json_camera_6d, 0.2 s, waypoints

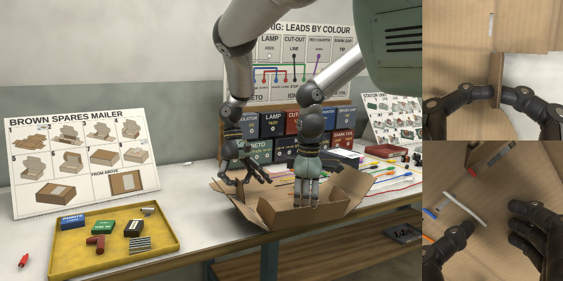R 278 181 876, 1 97 25, -29 24 -93, 39, tips 0 -30 144, 23 26 145, 0 26 145, -23 25 145. L 86 143 920, 10 99 -5, -95 9 -29, 0, tips 0 11 128, 23 -97 134, 0 -6 130, -23 -93 138. Base. Camera 416, -1 -97 -25
{"right": {"position": [0.278, 0.181, 0.876], "rotation": [0.958, 0.067, -0.279, -0.287, 0.242, -0.927], "gripper": 0.039, "thumb": [0.000, -0.030, 0.144], "index": [0.023, 0.026, 0.145], "middle": [0.000, 0.026, 0.145], "ring": [-0.023, 0.025, 0.145]}, "left": {"position": [0.086, 0.143, 0.920], "rotation": [0.288, -0.079, -0.954, -0.952, 0.086, -0.294], "gripper": 0.000, "thumb": [0.000, 0.011, 0.128], "index": [0.023, -0.097, 0.134], "middle": [0.000, -0.006, 0.130], "ring": [-0.023, -0.093, 0.138]}, "base": [0.000, 0.000, 0.000]}

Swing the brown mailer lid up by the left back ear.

{"right": {"position": [0.281, 0.195, 0.878], "rotation": [0.956, 0.062, -0.285, -0.292, 0.240, -0.926], "gripper": 0.043, "thumb": [0.000, -0.031, 0.145], "index": [0.023, 0.030, 0.147], "middle": [0.000, 0.030, 0.147], "ring": [-0.023, 0.029, 0.147]}, "left": {"position": [0.085, 0.144, 0.918], "rotation": [0.291, -0.063, -0.955, -0.952, 0.083, -0.295], "gripper": 0.000, "thumb": [0.000, 0.002, 0.123], "index": [0.023, -0.090, 0.139], "middle": [0.000, 0.011, 0.119], "ring": [-0.023, -0.091, 0.139]}, "base": [0.000, 0.000, 0.000]}
